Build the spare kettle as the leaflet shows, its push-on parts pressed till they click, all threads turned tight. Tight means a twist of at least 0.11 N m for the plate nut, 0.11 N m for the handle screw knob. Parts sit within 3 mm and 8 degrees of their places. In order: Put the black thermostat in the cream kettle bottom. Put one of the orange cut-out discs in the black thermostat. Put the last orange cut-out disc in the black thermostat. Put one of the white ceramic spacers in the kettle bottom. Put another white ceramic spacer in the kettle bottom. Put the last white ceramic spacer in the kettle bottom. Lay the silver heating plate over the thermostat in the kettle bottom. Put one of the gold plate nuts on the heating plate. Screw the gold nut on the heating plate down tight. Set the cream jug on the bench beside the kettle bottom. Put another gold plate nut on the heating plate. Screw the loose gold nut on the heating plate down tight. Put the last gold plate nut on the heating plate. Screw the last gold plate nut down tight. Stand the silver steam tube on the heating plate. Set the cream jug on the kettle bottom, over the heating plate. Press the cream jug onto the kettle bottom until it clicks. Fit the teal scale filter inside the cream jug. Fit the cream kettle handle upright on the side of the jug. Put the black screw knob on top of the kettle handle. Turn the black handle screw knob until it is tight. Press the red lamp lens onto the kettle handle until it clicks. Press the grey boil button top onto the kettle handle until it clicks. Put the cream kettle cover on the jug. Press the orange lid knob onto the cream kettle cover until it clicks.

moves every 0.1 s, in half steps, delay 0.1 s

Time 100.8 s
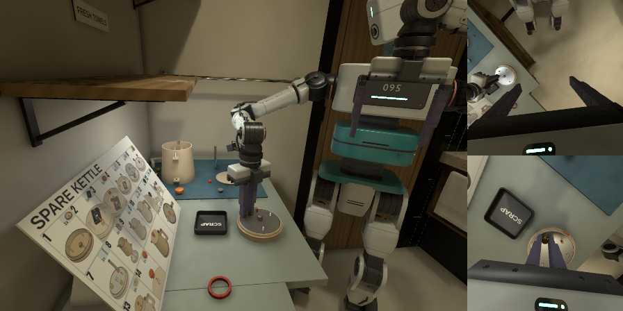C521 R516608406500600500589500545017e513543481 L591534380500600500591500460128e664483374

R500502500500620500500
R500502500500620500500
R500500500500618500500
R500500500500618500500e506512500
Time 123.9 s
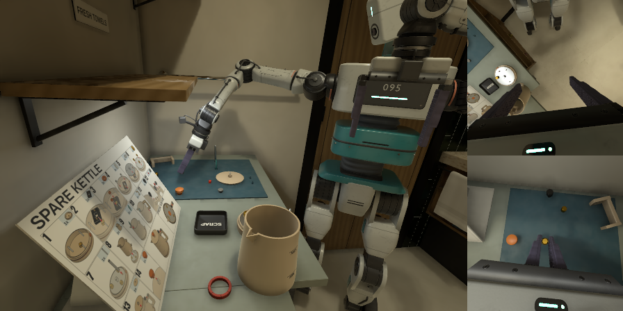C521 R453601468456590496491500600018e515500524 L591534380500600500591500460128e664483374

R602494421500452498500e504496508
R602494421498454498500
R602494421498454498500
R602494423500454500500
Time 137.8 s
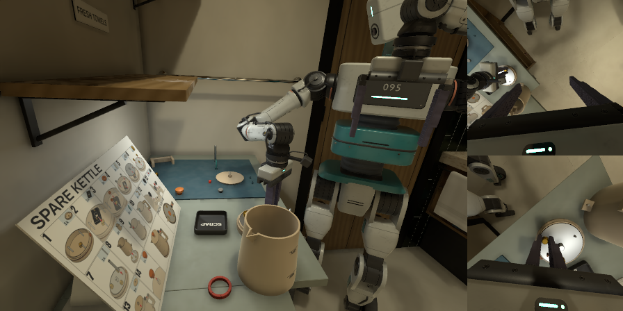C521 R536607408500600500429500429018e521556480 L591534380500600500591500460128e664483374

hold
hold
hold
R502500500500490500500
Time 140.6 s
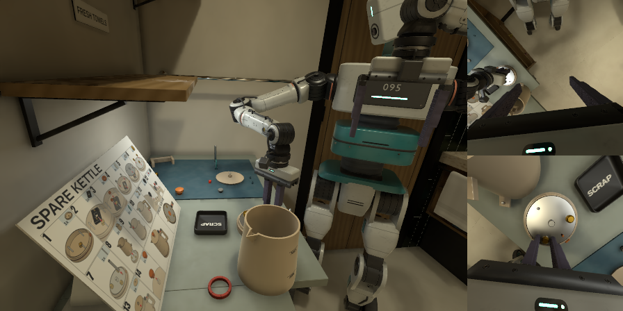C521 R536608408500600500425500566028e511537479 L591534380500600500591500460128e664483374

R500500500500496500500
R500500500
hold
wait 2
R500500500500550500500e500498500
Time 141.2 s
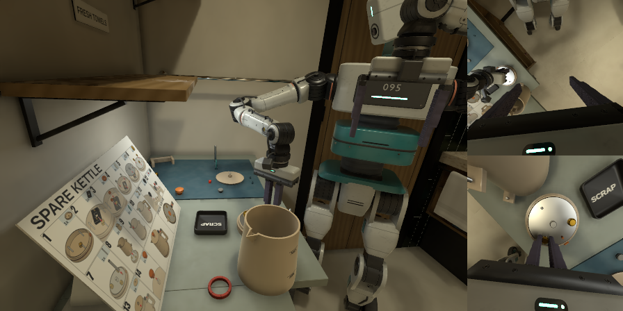C521 R536608408500600500422500563018e511536479 L591534380500600500591500460128e664483374

R500500500500600500500
R500500500500618500500
R500500500500620500500
R500500500500620500500
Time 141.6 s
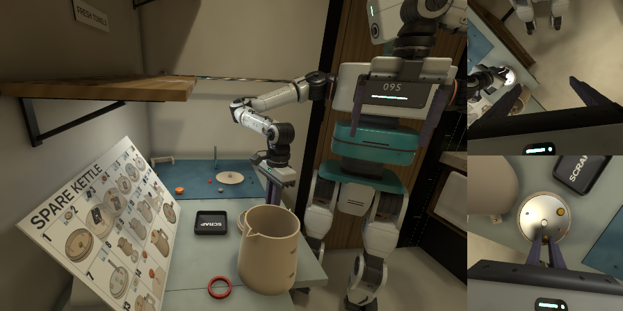C521 R536608408500600500470500595018e512537479 L591534380500600500591500460128e664483374

R500500500500618500500
R500500500500618500500
R500500500500620500500
R500500500500620500500e502508504
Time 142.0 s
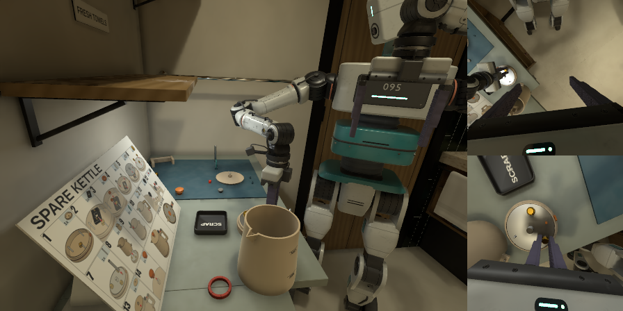C521 R536608408500600500556500583018e513541479 L591534380500600500591500460128e664483374

R500500502500618500500
R500500502500618500500
R500500502500620500500
R500500500500620500500
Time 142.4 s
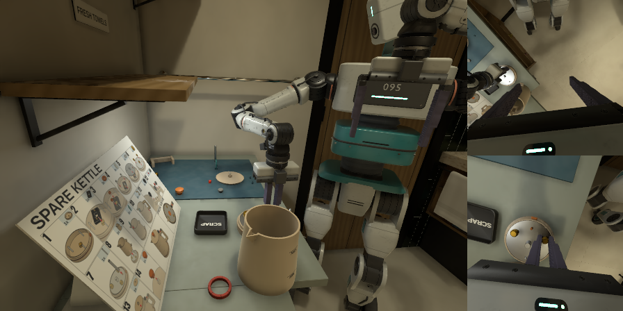C521 R536608408500600500600500508018e514543480 L591534380500600500591500460128e664483374

R500500500500618500500
R500500500500618500500
R500500500500620500500
R502500500500620500500e508516500
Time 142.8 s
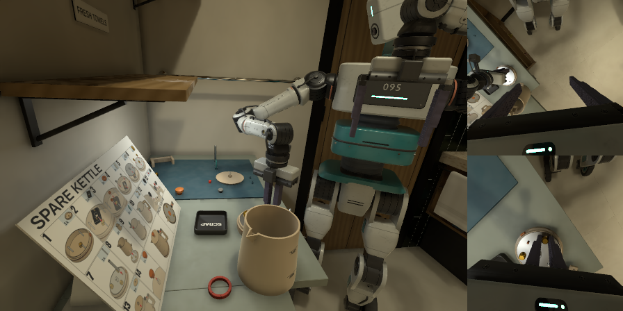C521 R536608408500600500569500427018e516547481 L591534380500600500591500460128e664483374

R502500500500618500500
R502500500500618500500
R502500500500620500500
R500500500500620500500
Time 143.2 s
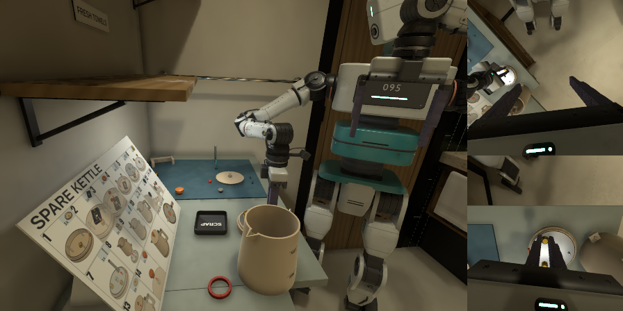C521 R536608408500600500486500401018e518551481 L591534380500600500591500460128e664483374

R500500500500610500510
R500500500500568500509
R500500500500524500500
R500500500500504500500
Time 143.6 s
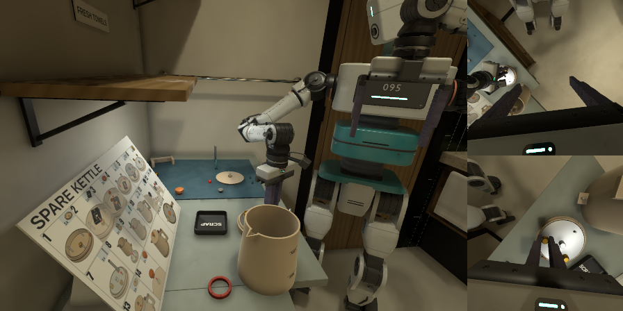C521 R536608408500600500423500436018e522556480 L591534380500600500591500460128e664483374

hold
hold
R500500498500492500500
R500500498500450500500
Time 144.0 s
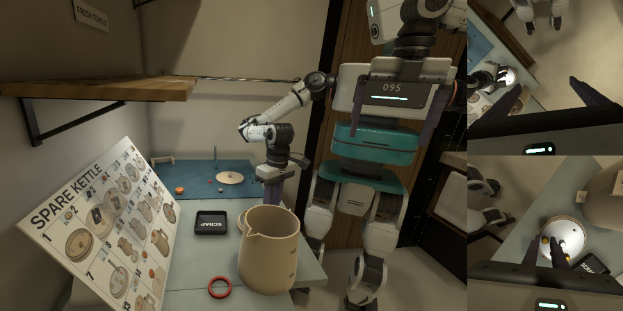C521 R536608408500600500422500437027e522557481 L591534380500600500591500460128e664483374

R500500500500406500500
R500500502500386500500e480468501
R500500500500382500500
R498500500500382500500
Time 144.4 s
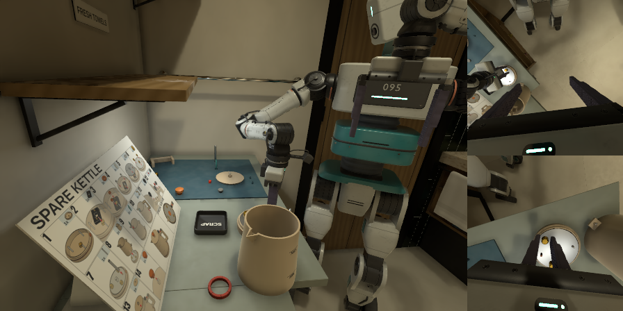C521 R536608408500600500480500402027e519552481 L591534380500600500591500460128e664483374

R500500500502382500500
R500500500500384500500
R500500500500384500500
R500500500500382500500
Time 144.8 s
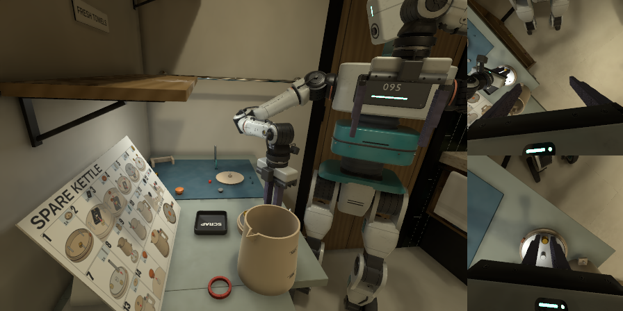C521 R536608408500600500563500422027e516548480 L591534380500600500591500460128e664483374

R500500500500382500500
R500500500500382500500
R500500500500382500500
R500500502500382500500
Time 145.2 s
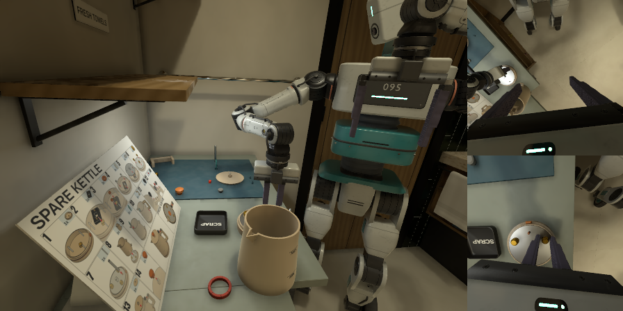C521 R536608408500600500600500500027e514544480 L591534380500600500591500460128e664483374

R500500500500382500500
R500500500500382500500
R500500500500382500500
R500500500500382500500e492480496
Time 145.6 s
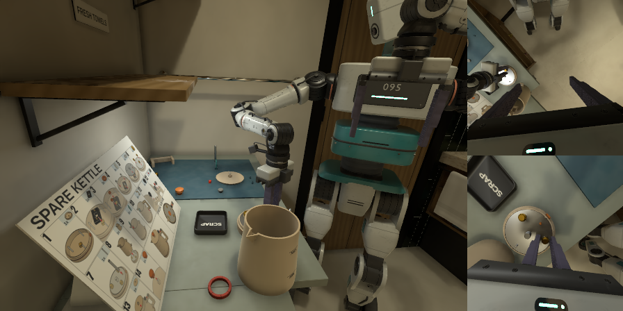C521 R536608408500600500563500577027e513541480 L591534380500600500591500460128e664483374

R500500500500382500500
R500500500500382500500
R500500500500382500500
R500498500500382500500
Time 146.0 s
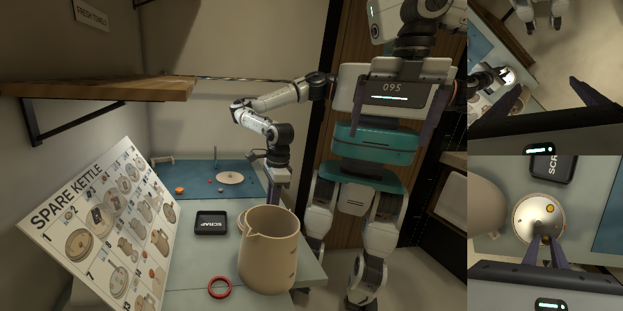C521 R536608408500600500480500598027e512538479 L591534380500600500591500460128e664483374

R500500500500382500500
R500500498498382500500
R500500500500390500485
R500500500500432500500
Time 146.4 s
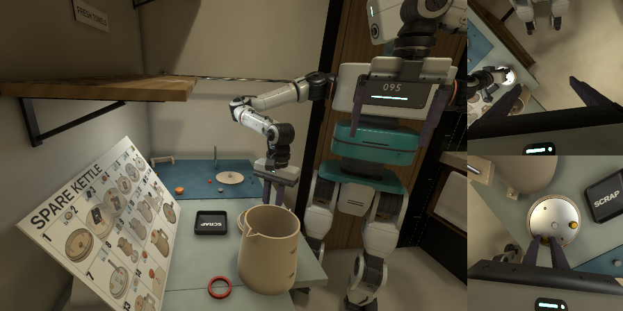C521 R536608408500600500417500555027e511536479 L591534380500600500591500460128e664483374

R500500500500476500500
hold
hold
hold
R500500500500508500493
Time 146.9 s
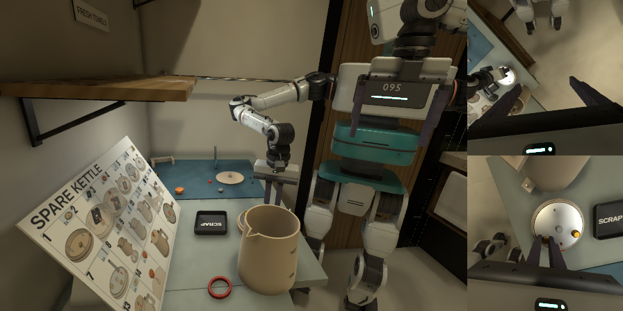C521 R536608408500600500404500528018e511535479 L591534380500600500591500460128e664483374

R500500500500546500500
R500502500500586500500
R500502500500606500500
R500502500500608500500e500502502
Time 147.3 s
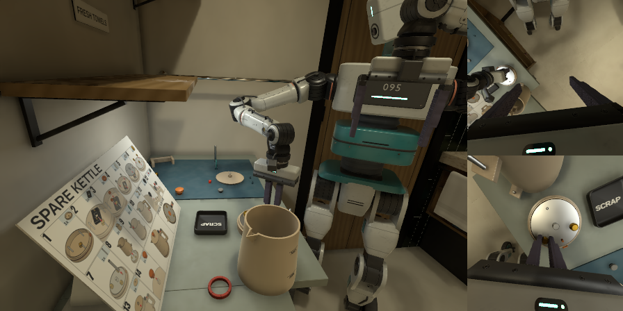C521 R536608408500600500418500558018e511536479 L591534380500600500591500460128e664483374

R500504500500608500500
R500504500500610500500
R500504500500610500500
R500504500500608500500
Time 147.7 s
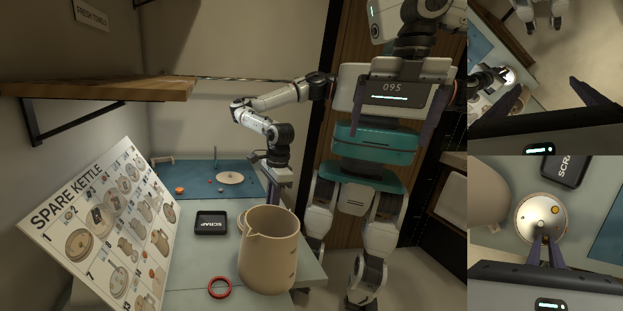C521 R536608408500600500487500599018e512537479 L591534380500600500591500460128e664483374

R500506500500608500500
R500506500500610500500
R500506500500610500500
R500508500500608500500
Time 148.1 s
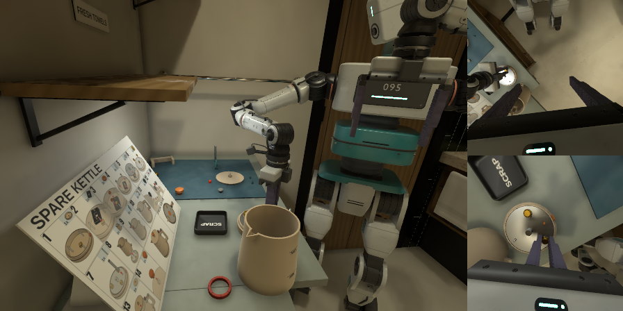C521 R536608408500600500563500577018e513540480 L591534380500600500591500460128e664483374

R500508500500608500500
R500508498500610500500
R500510498500610500500
R500510498500610500500
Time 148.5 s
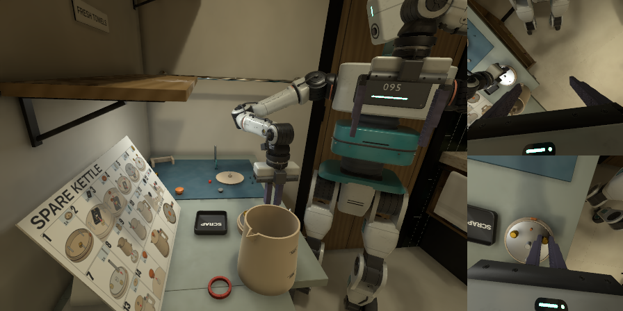C521 R536608409500600500600500506018e514544480 L591534380500600500591500460128e664483374

R500510500500608500500e506512504
R500510500500608500500
R500510500500610500500
R500510500500610500500
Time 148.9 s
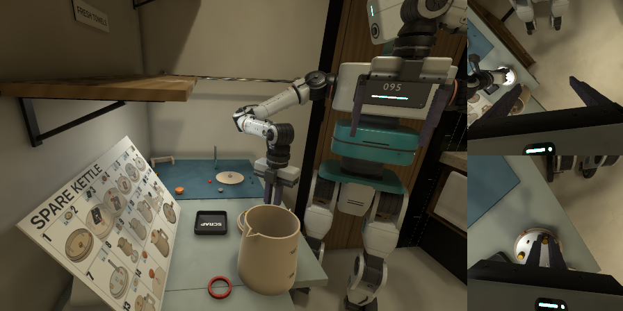C521 R536608408500600500573500431018e516546480 L591534380500600500591500460128e664483374

R498510500500608500500
R498510500500602500500
R500510500500566500500
hold
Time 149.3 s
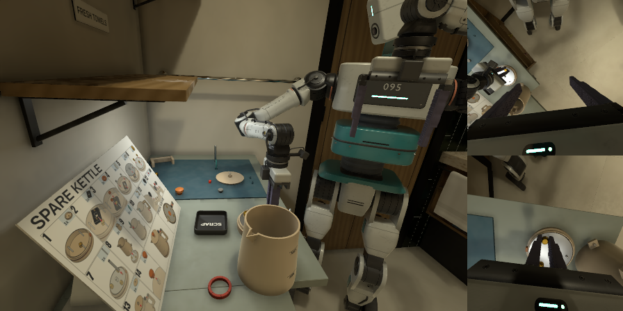C521 R536608408500600500502500400018e518551480 L591534380500600500591500460128e664483374

R500508500
hold
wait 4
R500508500500540500500
R500508500500572500500
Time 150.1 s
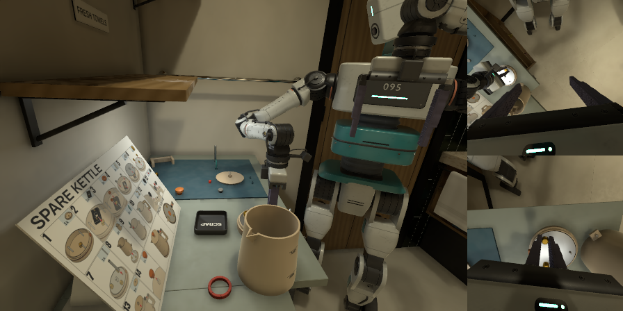C521 R536608408500600500492500400018e518551480 L591534380500600500591500460128e664483374

R500508500500554500500
R500506500500520500500e500502502
R500506500
hold
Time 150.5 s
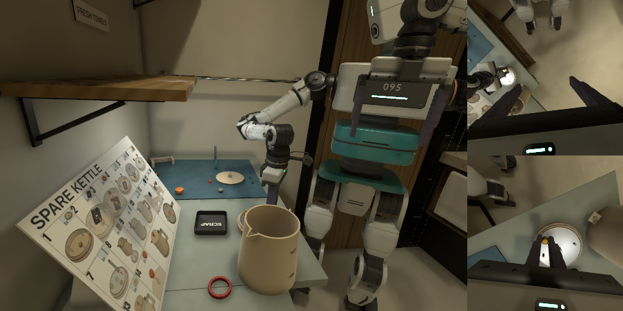C521 R536608408500600500457500410018e520554481 L591534380500600500591500460128e664483374

R500506500500506500500
R500506500500538500500
R500506500500566500500
R500506500500552500500
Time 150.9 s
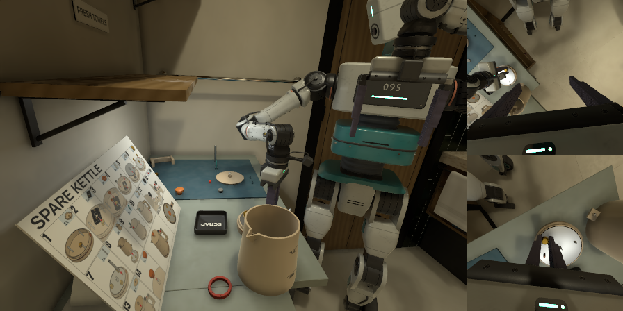C521 R536609408500600500447500415018e520554481 L591534380500600500591500460128e664483374

hold
hold
hold
R500500500500500500500
hold
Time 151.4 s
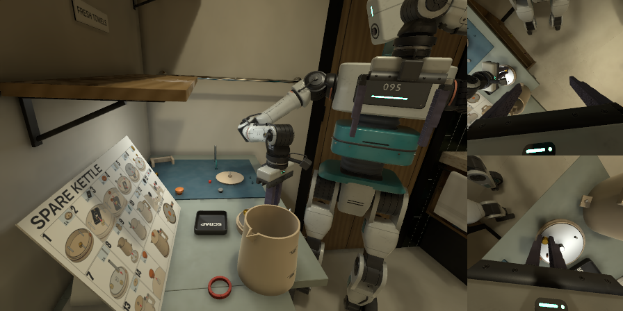C521 R536609408500600500429500429018e521556480 L591534380500600500591500460128e664483374

hold
hold
R500500500500500500510
R500500500500500500509
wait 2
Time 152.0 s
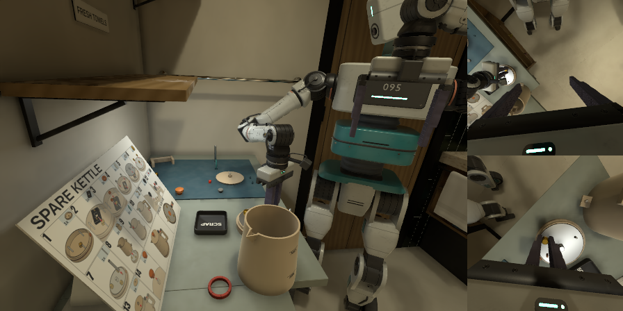C521 R536609408500600500429500429024e521556480 L591534380500600500591500460128e664483374

R500498500
R500488500
R496472502500496500504
R490456506498480498500
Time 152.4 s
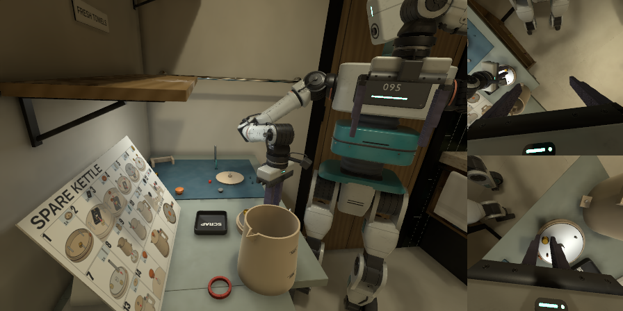C521 R536607408500600500429500429027e521556480 L591534380500600500591500460128e664483374

R477452513496462496500e467452522
R453468528496448494500e460438546
R432488543498440492500e467442564
R421498554498432490500
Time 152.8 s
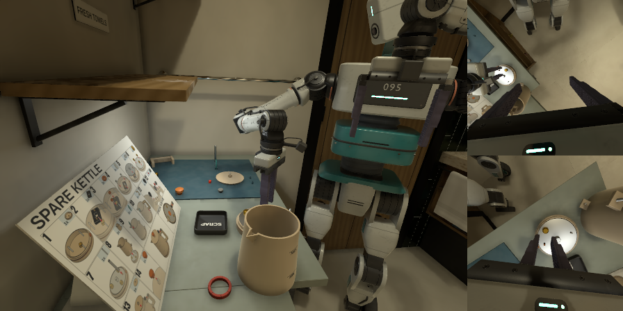C521 R531599412502600498450499414031e515547485 L591534380500600500591500460128e664483374

R415500558498428490500
R411502560500426490500
R411502560502424490500
R411502560502424492500
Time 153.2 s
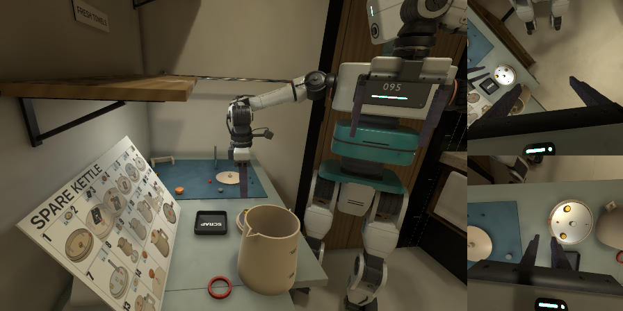C521 R512599424511599500500500400031e511536499 L591534380500600500591500460128e664483374

R411502562504424492500
R409502563506424492500
R409502563506424494500
R409502563508424494500
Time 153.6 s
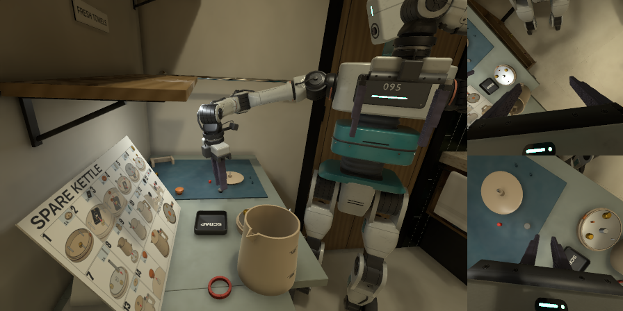C521 R493599438516598510554500416031e510532501 L591534380500600500591500460128e664483374

R407502563510424496500
R407502563510424498500
R405502563510422498500
R401502561510422500500
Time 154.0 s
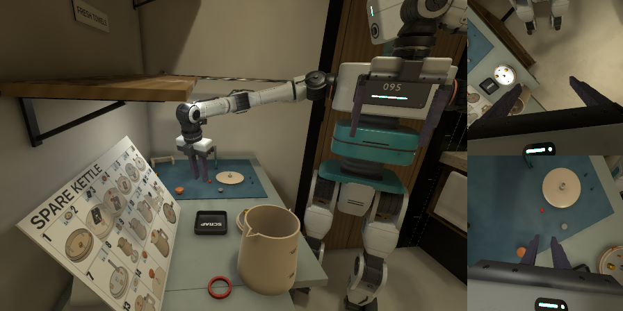C521 R473599451512597523590499457031e509531497 L591534380500600500591500460128e664483374

R401502559510424502500
R401500559510424504500
R399500557510422506500
R399500557510422506500
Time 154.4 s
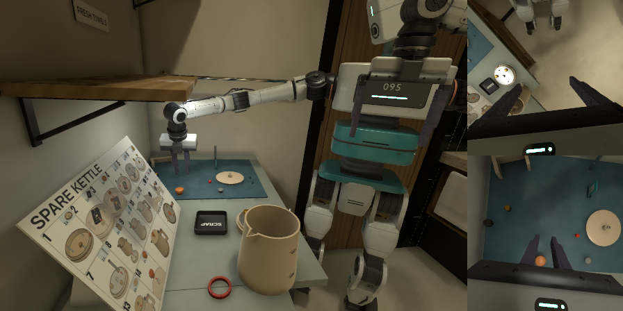C521 R452600465497595531599499512031e509529495 L591534380500600500591500460128e664483374

R399500555510424508500
R400500553508426508500
R410506544506432508500
R429518531506442508500
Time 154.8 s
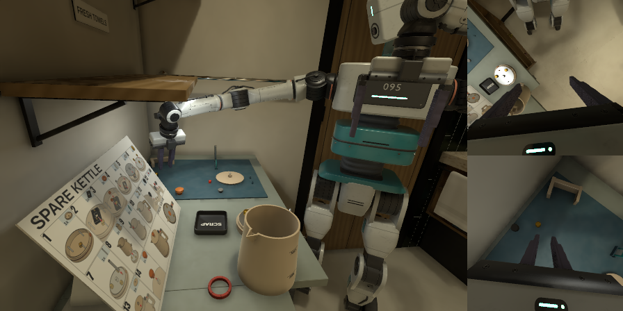C521 R430600478476592530577499563031e508527498 L591534380500600500591500460128e664483374

R455528518504456508500
R476530507502472506500
R492524500500486504500
R500514496500494502500
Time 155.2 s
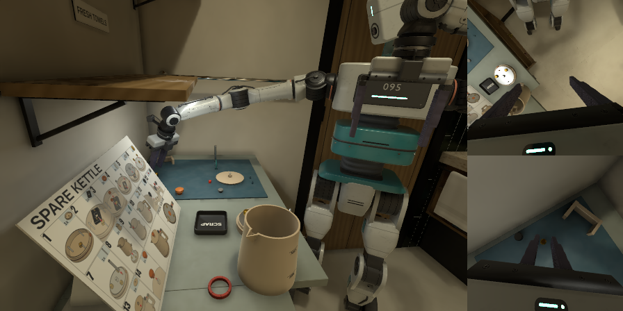C521 R419605483464590523553499585031e509527502 L591534380500600500591500460128e664483374

R500502498500498500500
hold
R500500498
hold
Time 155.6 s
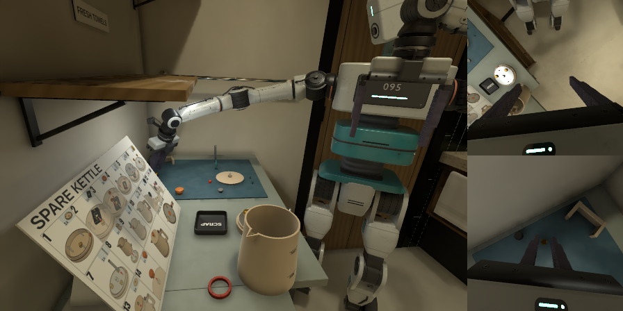C521 R419606483463590522550500586031e509528502 L591534380500600500591500460128e664483374

hold
hold
R500508500
R500518498
R502526498
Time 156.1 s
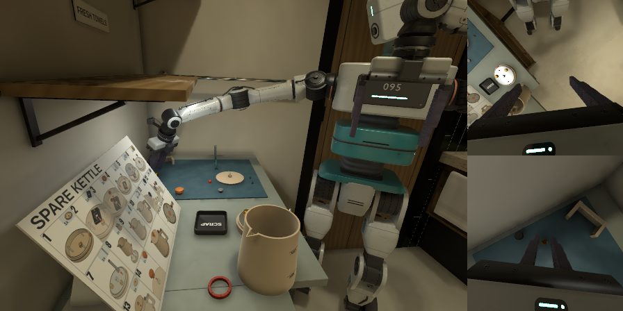C521 R419607483463590522551500586031e509528502 L591534380500600500591500460128e664483374

R500526498
R500518498
R500508500500500500470
hold
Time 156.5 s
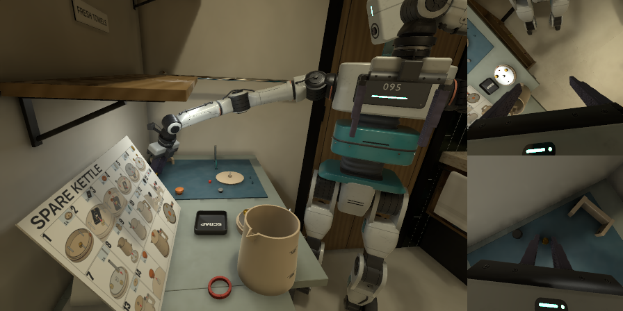C521 R419612482463590522550500586031e509531499 L591534380500600500591500460128e664483374

hold
hold
hold
hold
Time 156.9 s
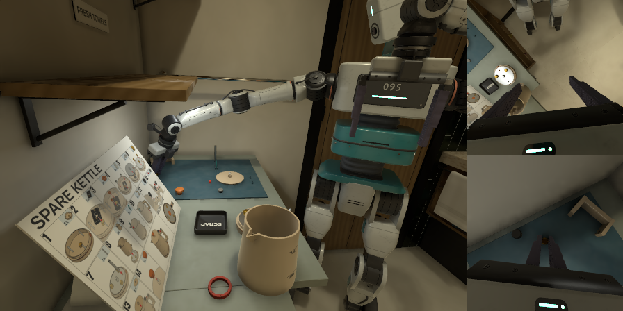C521 R419612482463590522551500586017e510531499 L591534380500600500591500460128e664483374

R500498500
R500488498
R502474498500496500500
R511462489500490500500
R525456477498482500500
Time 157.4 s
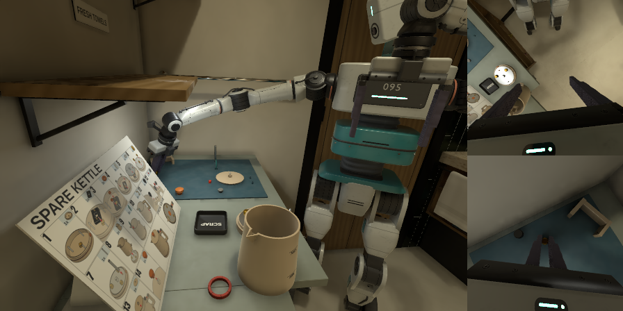C521 R420608482462590521549500587017e509529501 L591534380500600500591500460128e664483374

R548468456500474500500
R569484439500468500500
R584494426500462498500
R590494421500460498500
